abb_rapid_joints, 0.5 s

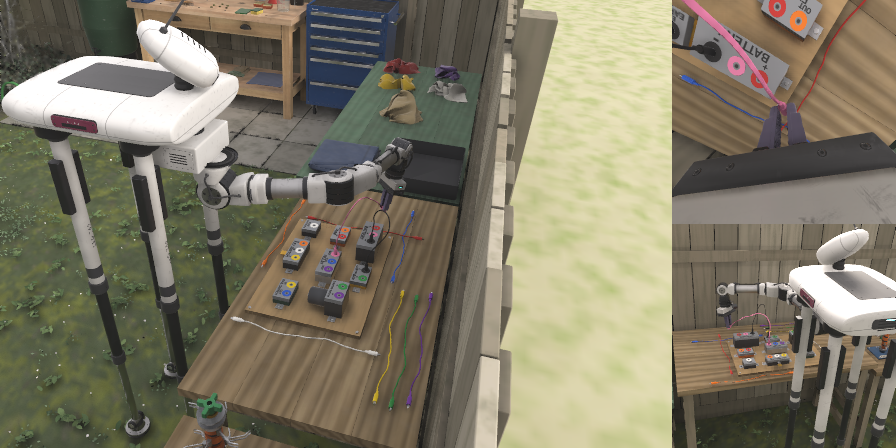R joints -5 95 -95 70 102 -96 33, 690 377 947, -14 -13 -98, -67 74 0, 10. Torso joints 669. Base. Camera 922 -1238 1984, -20 80 -57, 96 27 4
MoveAbsJ [-5.2,95.3,-94.8,70.1,102.5,-96.5,32.7], vmax, fine, tool0;
g_MoveTo 10.2;
Set_torso [668.9];
Set_base [0.0,0.0,0.0];

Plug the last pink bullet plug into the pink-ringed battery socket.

MoveAbsJ [1.9,93.9,-98.9,66.5,119.8,-106.0,46.3], vmax, fine, tool0;
g_MoveTo 0.5;
Set_base [0.1,0.0,0.0];
